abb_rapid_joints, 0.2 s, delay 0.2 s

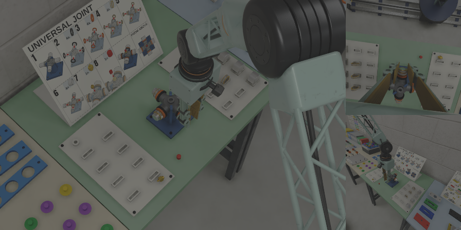R joints 27 46 102 0 33 -27, 731 -359 108, 0 0 -100, 0 100 0, 31. Torso joints 166. Base. Camera 293 255 1359, 33 -40 -86, -74 -68 3
MoveAbsJ [27.1,45.5,101.5,-0.2,33.0,-26.7], vmax, fine, tool0;
g_MoveTo 31.1;
Set_torso [165.5];
Set_base [0.0,0.0,0.0];

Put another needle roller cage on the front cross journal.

MoveAbsJ [27.1,45.6,101.6,-0.1,33.0,-27.0], vmax, fine, tool0;
g_MoveTo 45.4;
Set_base [0.0,-0.1,0.0];
